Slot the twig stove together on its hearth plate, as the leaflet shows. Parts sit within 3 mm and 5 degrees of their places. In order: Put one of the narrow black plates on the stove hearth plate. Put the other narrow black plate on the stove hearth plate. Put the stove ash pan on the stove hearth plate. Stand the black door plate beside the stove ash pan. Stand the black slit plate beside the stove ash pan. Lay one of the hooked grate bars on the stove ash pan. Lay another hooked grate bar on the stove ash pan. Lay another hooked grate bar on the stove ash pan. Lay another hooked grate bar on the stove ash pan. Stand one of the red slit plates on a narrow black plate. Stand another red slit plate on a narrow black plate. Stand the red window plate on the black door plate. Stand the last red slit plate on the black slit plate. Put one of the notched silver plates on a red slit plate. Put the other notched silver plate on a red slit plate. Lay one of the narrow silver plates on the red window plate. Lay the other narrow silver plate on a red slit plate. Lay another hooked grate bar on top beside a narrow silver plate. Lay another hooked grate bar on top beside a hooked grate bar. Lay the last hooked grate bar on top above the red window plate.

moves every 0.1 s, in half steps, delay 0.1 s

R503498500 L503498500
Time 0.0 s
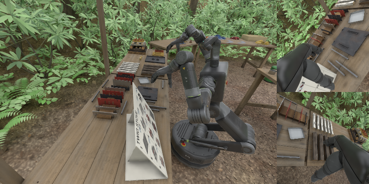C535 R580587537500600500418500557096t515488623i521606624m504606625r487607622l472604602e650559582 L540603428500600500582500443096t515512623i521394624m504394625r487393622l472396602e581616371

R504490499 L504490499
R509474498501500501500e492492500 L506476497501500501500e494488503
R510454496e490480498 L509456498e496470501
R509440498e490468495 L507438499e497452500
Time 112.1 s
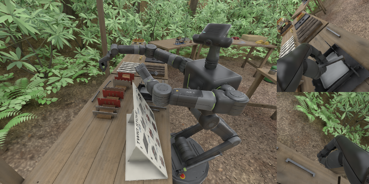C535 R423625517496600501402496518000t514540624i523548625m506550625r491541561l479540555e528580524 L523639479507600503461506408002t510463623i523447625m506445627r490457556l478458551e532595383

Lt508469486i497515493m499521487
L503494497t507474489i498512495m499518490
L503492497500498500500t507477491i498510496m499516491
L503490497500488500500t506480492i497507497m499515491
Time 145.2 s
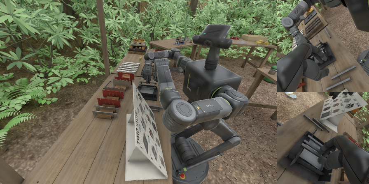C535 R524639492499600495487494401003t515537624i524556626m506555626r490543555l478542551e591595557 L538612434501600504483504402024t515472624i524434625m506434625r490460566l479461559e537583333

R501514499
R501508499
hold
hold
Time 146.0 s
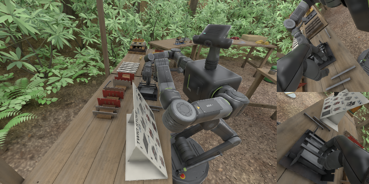C535 R524642492499600494486494401004t515536625i524556625m506554625r490543555l478542551e591595557 L539612434501600504483504402024t515472624i524434625m506434625r490459566l479461559e537583333

Rt500499499i500503500m500504500
R500500500t500498500i500503500m500505501
R494470503501504499500t500497499i500504500m500507501
R484438506503508500500t500498500m500508502
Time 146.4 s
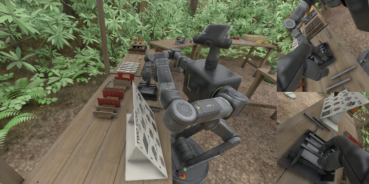C535 R524642492499600494486494401008t515534624i524559625m506555624r490543555l478542551e592595557 L539612434501600504483504402024t515472624i524434625m506434625r490460566l479461559e537583333

R461422514503520500500r500499501l500500501
R441426521503532500500m500501500r500498504l500498504
R428442525501538499500t500501500m500499499l500499503
R426454526501536499500m500498499r500498506l500499504
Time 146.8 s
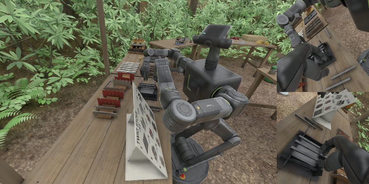C535 R518630495498600495474495404015t515532624i524561625m506563626r490542557l478541552e588594557 L539612434501600504483504402024t515472624i524434625m506434625r490460566l479461559e537583333

R437468522500532500500r500500504
R452480516501526501500r500500503l501498504
R475492509r500500502
Rr500500502l501499503
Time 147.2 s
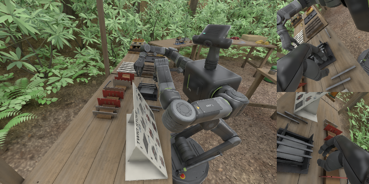C535 R504623500498600496453496412013t515533624i524561625m506561625r490541563l478539557e582593557 L538612434501600504483504402024t515472624i524434625m506434625r490459566l479461559e537583333

Rr500500502
Rr500500502
Rl500500501
Rt500499500i500502501
Rt499490502i499513503m500494496
Rt499474502i498529502m499482476
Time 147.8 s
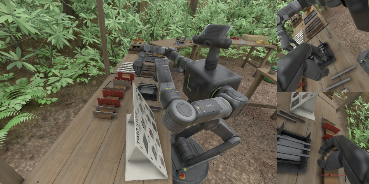C535 R504623500497600496452496412013t515533624i524562625m506561625r490541566l479539560e582593557 L538612434501600504483504402024t515472624i524434625m506434625r490460566l479461559e537583333

Rt500464500i496536499m500482460
Rt501466497i493531496m500491459
Rt501478496m501499477
Ri495506497m501500491
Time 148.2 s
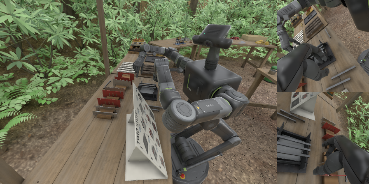C535 R504623500497600496452496412057t515498626i520599626m506542586r490541566l479539560e582593557 L538612434501600504483504402024t515472624i524434625m506434625r490460566l479461559e537583333

Rm500501496
Ri499502499
Rm500501498
hold
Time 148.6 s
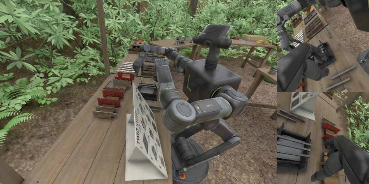C535 R504623500497600496452496412070t515488623i515602625m506543575r490541566l479539560e582593557 L538612434501600504483504402024t515472624i524434625m506434625r490459566l479461559e537583333

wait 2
R494492527500508500500t500506501i500499500
R486490556500518500500t500513502i500493501
R468496572501530499500t500515500i500489500
R451508566501536499500t500514494
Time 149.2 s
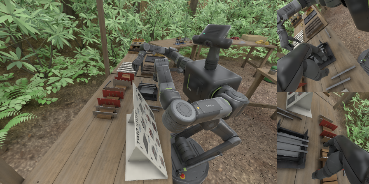C535 R502622507497600497446496416057t515497624i515595627m506543575r490541566l479539560e583593557 L538612434501600504483504402024t515472624i524434625m506434625r490460566l479461559e537583333

R436516555501538499500t500512488
R431520549501538499500t500511484i500495490
R430522542503540500500t500510488i500489483
R430524539503540500500t501512493i501489484
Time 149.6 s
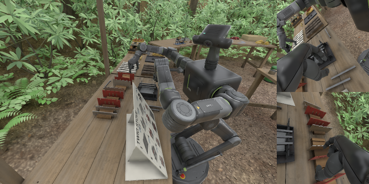C535 R488626519498600498424497435033t516515609i515582617m506543575r490541566l479539560e579592556 L538612434501600504483504402024t515472624i524434625m506434625r490460566l479461559e537583333

R429526535503540500500t501510498i501491491
R428528533500540500500t501511499i501490497
R425528530500540500500i501490499
R424528529501540499500t500499500i500499499
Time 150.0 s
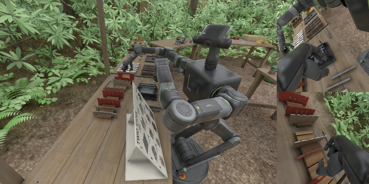C535 R474632526499600498410498457014t517528607i517570608m506543575r490541566l479539560e571592555 L538612434501600504483504402024t515472624i524434625m506434625r490459566l479461559e537583333

R424528526503540500500t500497499i500498499m500500498r500500499l500500499e443494484
R424530523503540500500t500495500i501495500m500500499r500499500l501500500e444490480
R423530519501540501500t500502500i500496501e436492474
R423532516500540500500i500496501m500500501r500500501
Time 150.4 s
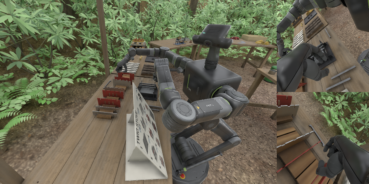C535 R461638531500600499402499479015t517524606i517566607m506543573r490540565l479539559e563591552 L538612434501600504483504402024t515472624i524434625m506434625r490460566l479461559e537583333

R422536512500540500500t501504500
R419536509503540500500t500503500
R414540500503538500500t500501499i500497499
R416542490503536500500t500504498i501494497m500500497r500500497l500500498
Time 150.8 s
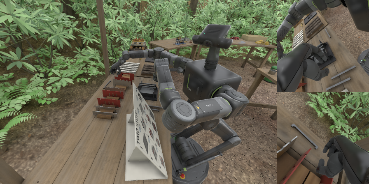C535 R443646533500600500400500508010t517529606i518564608m506543574r490540566l479539560e545591542 L538612434501600504483504402024t515472624i524434625m506434625r490460566l479461559e537583333

R429540475500528500500t500499500i500499500m500501500r499500500l499500500
R448532466500520500500t501501501i500502501m500500501
R473516473t500500501r500500501l500500501
R491504487501504501500m500500501
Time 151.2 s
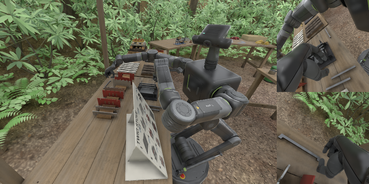C535 R432653529501600499403501522008t518530606i518563608m506543574r490540566l478539560e534594534 L538612434501600504483504402024t515472624i524434625m506434625r490460566l479461559e537583333

hold
hold
hold
R501512499
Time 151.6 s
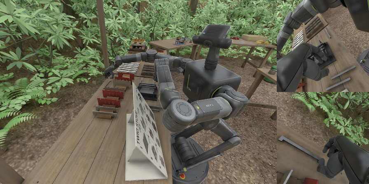C535 R431653528501600500403501523008t517530606i518564608m506543574r490540566l479539560e533594532 L538612434501600504483504402024t515472624i524434625m506434625r490460566l479461559e537583333

R501526499501500501500
R503538500
R503536500e495510494
R503534500
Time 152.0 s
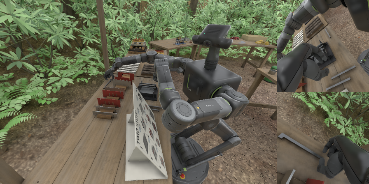C535 R431659529500600500403500523008t517530606i518564608m506543574r490540566l479539560e533596532 L538612434501600504483504402024t515472624i524434625m506434625r490460566l479461559e537583333

R501530499
R503518497
hold
R503502497
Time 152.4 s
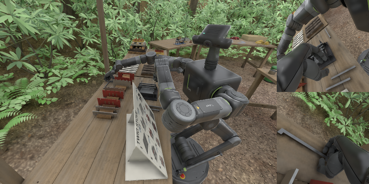C535 R431664529500600500403500523008t517530606i518563607m506543574r490540566l479539560e532598531 L538612434501600504483504402024t515472624i524434625m506434625r490460566l479461559e537583333

hold
Ri499501501
Rt500505501i500496501
Rt500505500
Ri500496500
Ri500495500
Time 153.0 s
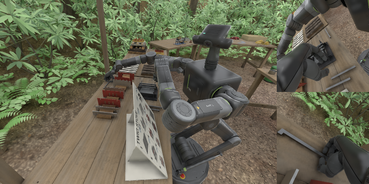C535 R431664529499600500403499523003t517534607i518561608m506543574r490540566l479539560e532598530 L538612434501600504483504402024t515472624i524434625m506434625r490460566l479461559e537583333

Rt500501500
Rt500501500i500496501
Rt500502500i500496501
Rt500498500i500500501
Rt501501498i501498498m500500499l500500499
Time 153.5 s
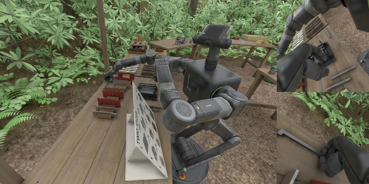C535 R431663529499600500403499523000t517536607i519556608m506543574r490540566l479539560e532598530 L538612434501600504483504402024t515472624i524434625m506434625r490460566l479461559e537583333

Rt501505497i501495497m500500497r500500497l501500497
Rt501507497i501494497
Rm500500497r500500497
Ri501494498m500500497r500500497l501500497
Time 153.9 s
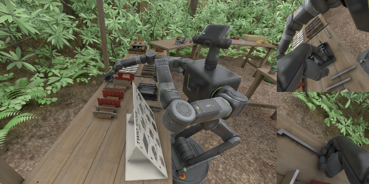C535 R431664529499600500403499523000t518536605i519556606m506544572r490540563l479539557e532598530 L538612434501600504483504402024t515472624i524434625m506434625r490460566l479461559e537583333

Rt501506497m500500497
Rm500500497r500500497
Rt501507497i501493497m500500497r500500497l500500498
hold
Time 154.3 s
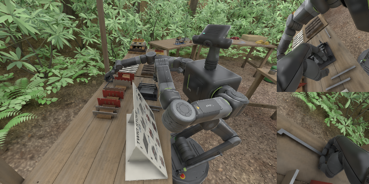C535 R431664529499600500403499523000t518536606i519556607m506544568r490540560l480539554e532598530 L538612434501600504483504402024t515472624i524434625m506434625r490460566l479461559e537583333

Rm500500497r500501498l500501498
R507496499501498499500
R507490499m500500497r499501498l500501499
R506482497
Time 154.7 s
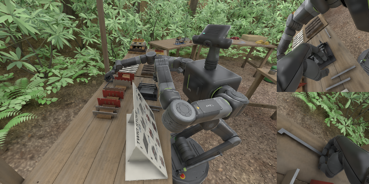C535 R431664529500600500403500522000t518536606i519555607m507544565r491541558l479540552e532598531 L538612434501600504483504402024t515472624i524434625m506434625r490460566l479461559e537583333

R503472494
R500460492m500501499r500502499l500501499
R501450489
R499444484
